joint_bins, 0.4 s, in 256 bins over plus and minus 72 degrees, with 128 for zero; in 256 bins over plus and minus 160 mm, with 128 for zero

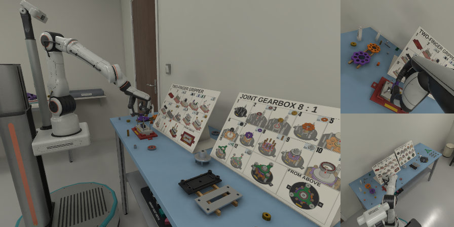R joints 46 -4 124 31 45 -84, 470 -265 88, 3 0 -100, 100 -5 3, 3, tips 25 48 154, 26 80 157, 9 64 89, -15 61 79, -31 60 72. Torso joints 417. Base. Camera 160 -1260 387, 43 86 -26, 89 -45 -1

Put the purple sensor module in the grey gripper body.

128 128 129 129 127 127 0 128 129 129 128 128 128 128 128 128 128 128 128 128 128 128 128 128 128 128
